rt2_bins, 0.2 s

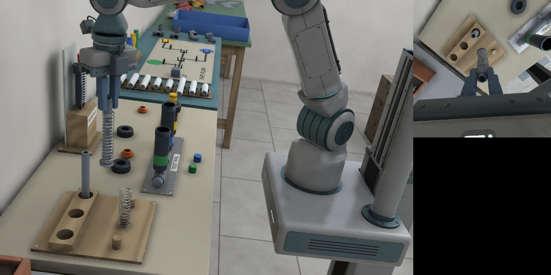R 574 141 1099, 0 1 -100, -66 -76 -1, 18. Camera 389 1003 1469, -3 -90 -44, -99 -2 12

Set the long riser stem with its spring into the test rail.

0 114 96 139 128 129 123 226
